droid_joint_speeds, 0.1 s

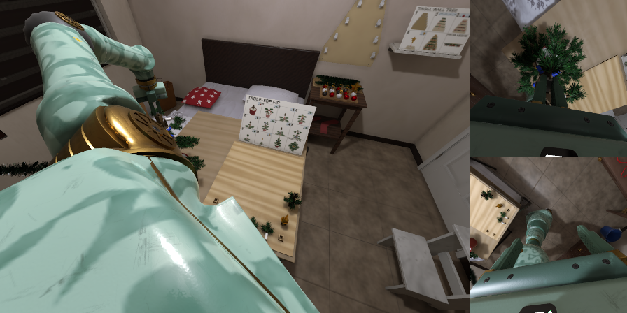R joints 126 54 -94 116 -106 128 -161, 337 -235 650, 0 0 -100, 0 -100 0, 110. L joints 34 106 -77 62 144 -74 51, 132 771 388, -4 1 -100, 99 -15 -4, 10. Torso joints 563. Base. Head 56 49. Camera 60 66 819, 37 55 -75, 83 -56 0

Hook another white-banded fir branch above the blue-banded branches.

[0.00, 0.01, 0.00, 0.01, 0.00, 0.00, 0.00, 0.00, 0.00, -0.07, -0.06, -0.03, -0.01, 0.09, -0.04, 1.00, 0.000, 0.000, 0.000, 0.00, 0.00, 0.00]
